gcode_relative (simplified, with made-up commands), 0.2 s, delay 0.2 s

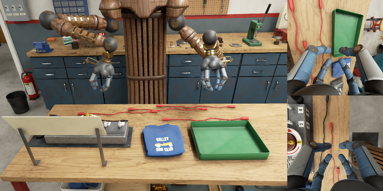R 546 -278 195, 0 -36 -93, -70 67 -26, 41, tips 0 -30 179, 30 0 179, 0 30 179, -30 0 179. L 636 399 224, 44 8 -89, 58 74 35, 42, tips 0 31 179, 31 0 179, 0 -31 179, -31 0 179. Base. Camera 1666 50 787, -86 -4 -51, -3 100 -3

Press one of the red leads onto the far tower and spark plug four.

T1 G91 G1 X0.0 Y0.3 Z0.1 A0.0 B0.0 C0.0 S41.7
T2 G91 G1 X-24.5 Y-6.4 Z-7.6 A3.9 B6.0 C0.2 S42.4
